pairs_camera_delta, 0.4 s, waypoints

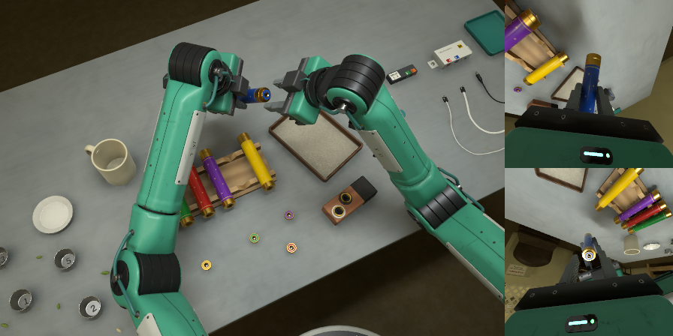R 46 -140 847, -54 -6 84, -36 92 -17, 40. L -21 -152 933, 36 9 93, 18 -98 2, 29. Camera 965, 0 -41 -91

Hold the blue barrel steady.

R: position x=+1 y=+0 z=-1 rotation rx=+0.1 ry=+0.0 rz=-0.1 | L: position x=+1 y=-1 z=+0 grip=-29
